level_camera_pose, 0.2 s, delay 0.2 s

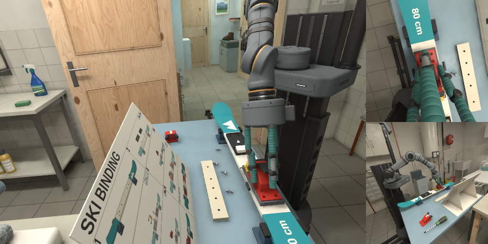R 189 374 401, 2 92 -40, -84 -20 -51, 47. Base. Camera 471, -3 45 89, 100 7 0
R547593350502592460416480449047 B500500500

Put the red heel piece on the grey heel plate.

R547594350502592460416480449057
